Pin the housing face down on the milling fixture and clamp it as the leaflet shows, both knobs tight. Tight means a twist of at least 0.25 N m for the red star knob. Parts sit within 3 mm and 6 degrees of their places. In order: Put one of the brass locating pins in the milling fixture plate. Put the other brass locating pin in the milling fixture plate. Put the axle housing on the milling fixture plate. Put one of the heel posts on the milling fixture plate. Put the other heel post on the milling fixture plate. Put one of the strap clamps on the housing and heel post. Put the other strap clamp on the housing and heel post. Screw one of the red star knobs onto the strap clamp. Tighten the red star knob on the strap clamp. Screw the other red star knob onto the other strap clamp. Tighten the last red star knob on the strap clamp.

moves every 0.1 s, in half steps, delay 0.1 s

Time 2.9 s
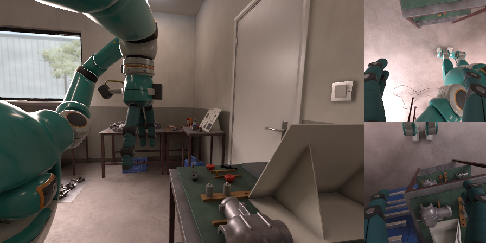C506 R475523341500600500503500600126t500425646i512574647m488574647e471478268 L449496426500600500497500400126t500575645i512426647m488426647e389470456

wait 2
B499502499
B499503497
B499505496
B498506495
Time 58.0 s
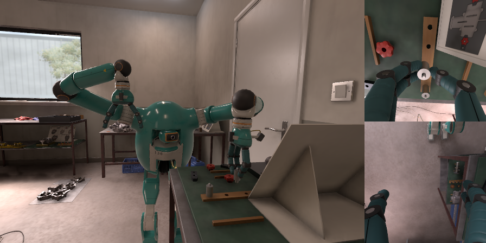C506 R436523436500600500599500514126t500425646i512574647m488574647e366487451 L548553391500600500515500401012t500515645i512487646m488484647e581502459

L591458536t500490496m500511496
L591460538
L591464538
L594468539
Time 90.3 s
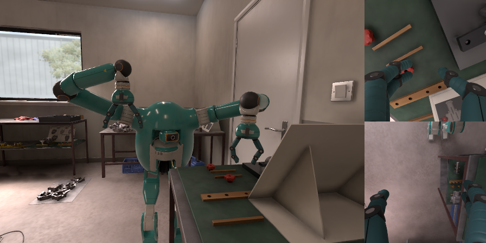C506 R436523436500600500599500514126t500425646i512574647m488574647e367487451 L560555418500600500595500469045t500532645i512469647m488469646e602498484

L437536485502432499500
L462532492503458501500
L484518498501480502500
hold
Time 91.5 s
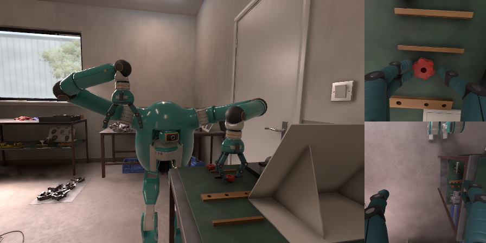C506 R436523436500600500599500514126t500425646i512574647m488574647e366487451 L547569415500600500599500514045t500532645i512469647m488469646e596502473

hold
hold
hold
Lt500495500i500506499m500505500
hold
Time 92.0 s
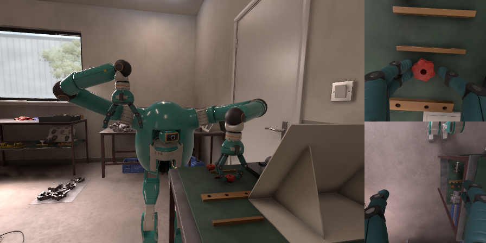C506 R436523436500600500599500514126t500425646i512574647m488574647e366487451 L547570415500600500599500514045t500532645i512469647m488469646e596503473

hold
Lt500495500i500505500m500505500
Lt500495500m500505500
Li500501500
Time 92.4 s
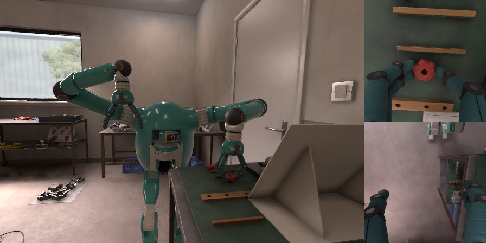C506 R436523436500600500599500514126t500425646i512574647m488574647e366487451 L547570415500600500599500514034t500526645i512475646m488475647e596503473

Lt500498499i500502499m500502499
Lt500493497i500506498m500505498
Lt500488496i500510497m500509497
Lt500487496m500510498
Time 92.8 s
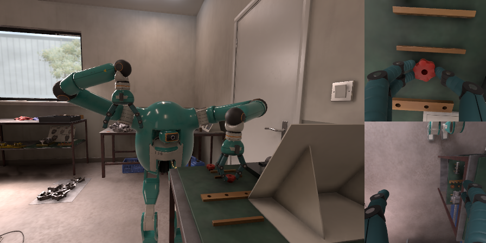C506 R436523436500600500599500514126t500425646i512574647m488574647e366487451 L547570415500600500599500514032t500525645i512475646m488476646e596503473

L503488501
L505466502500498500500i500510498
L521444504500494500500m500510497
L542432509500490500500
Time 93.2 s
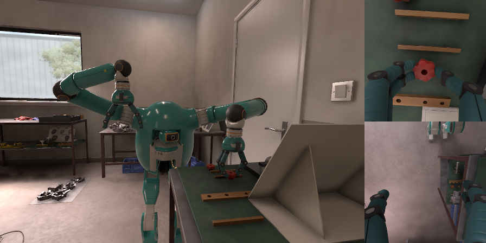C506 R436523436500600500599500514126t500425646i512574647m488574647e366487451 L549565416500600500599500515031t500524645i512476646m488476647e596502474

L564436515500488500500
L581446519500484500500
L590460519500480500500
L595468520502480499500e524488553
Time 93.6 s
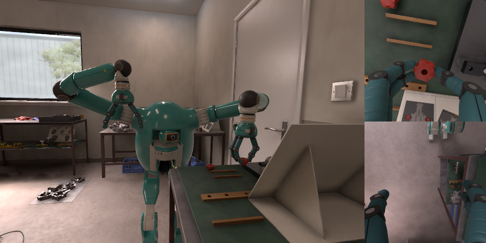C506 R436523436500600500599500514126t500425646i512574647m488574647e366487451 L564552419500600499597500526031t500524645i512476646m488477646e601498483

L595478520502480499500e520490550
L595486520500480500500
L587494518499480498500
L569502515499484498500
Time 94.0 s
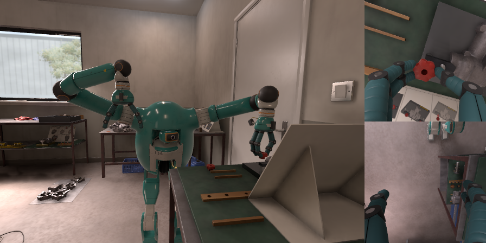C506 R436523436500600500599500514126t500425646i512574647m488574647e366487451 L584548424499600500591501540031t500524645i512476646m488477646e606496495

L542506509
L519504503502496499500
hold
hold
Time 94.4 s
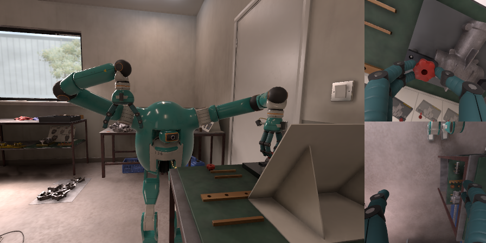C506 R436523436500600500599500514126t500425646i512574647m488574647e366487451 L592548425500600500589500546031t500524645i512476646m488477646e608497499

hold
hold
L500506500
L501512502
L501512502
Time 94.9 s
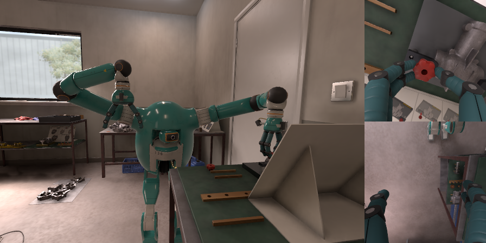C506 R436523436500600500599500514126t500425646i512574647m488574647e366487451 L592549425500600500589500546031t500524645i512476646m488477646e608497499

L500510500
L498508501
L498506501
L500504500
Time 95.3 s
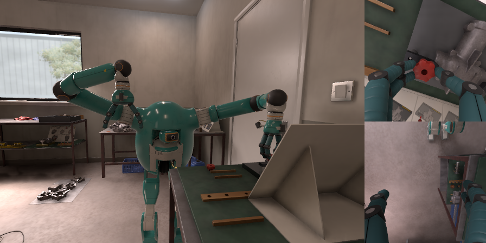C506 R436523436500600500599500514126t500425646i512574647m488574647e366487451 L592551426500600500589500546031t500524645i512476646m488477646e608497499

hold
hold
L502502499498534501500
L502502499497572499500
L500500500497596499500
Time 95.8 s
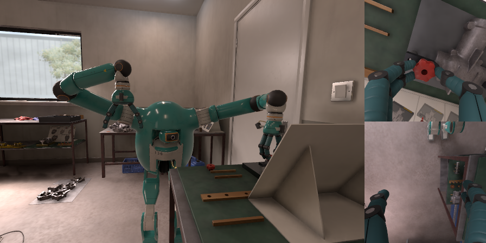C506 R436523436500600500599500514126t500425646i512574647m488574647e366487451 L592552425500600500593500537031t500524645i512476646m488477646e608498499

L499500498497608499500
L499502498498612501500e499500498
L500500500497614499500
L500500500497616499500
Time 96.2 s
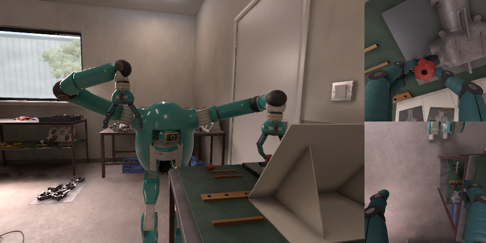C506 R436523436500600500599500514126t500425646i512574647m488574647e367487451 L592552425500600500592500462031t500524645i512476646m488477646e608498499

L500502500499616498500
L500500500499614498500e499500498
L500500500498614501500
L500502500498614501500
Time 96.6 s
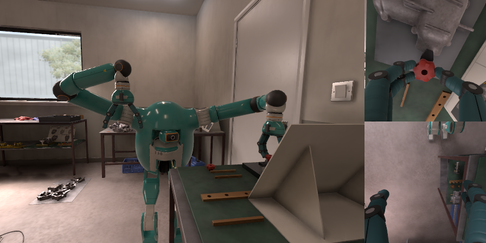C506 R436523436500600500599500514126t500425646i512574647m488574647e366487451 L592552425500600500530500405031t500524645i512476646m488477646e608499499

L501502502497614499500
L501500502497602499500e500496506
L501500502498584501500
L501500502498548501500
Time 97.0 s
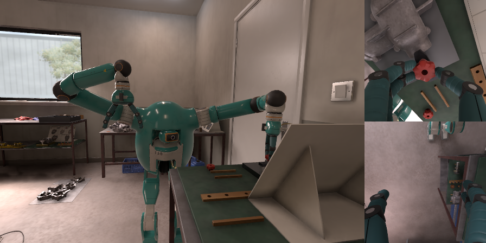C506 R436523436500600500599500514126t500425646i512574647m488574647e367487451 L591552425500600500451501413031t500525645i512476646m488477646e608499499

L500500500498516501500
hold
L500500500500500500500
Lt500490497i500507498m500506498
Lt500497499i500502499m500502499
L500500500500502500500t500501500i500499500m500499500
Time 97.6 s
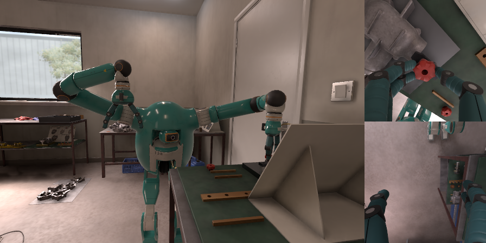C506 R436523436500600500599500514126t500425646i512574647m488574647e367487451 L591552425500600500433500425031t500525645i512476646m488477646e608499499

Lt500502500i500498500m500498500
L501500502500498500500t500503500i500497500m500497500
L498498512500494500500t500503500i500496500m500496500
L497498525500488500500t500503500
